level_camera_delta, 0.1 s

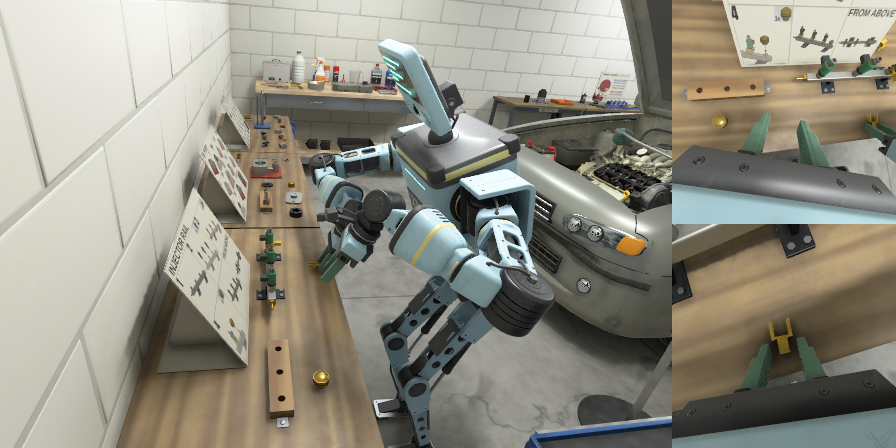R 14 711 1116, -46 89 -1, -5 -1 100, 37. L 27 532 804, -50 86 7, 13 0 99, 39. Base. Camera 729, 4 45 89, 100 -8 0

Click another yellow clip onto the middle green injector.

R500504500 L500500500 B500500500
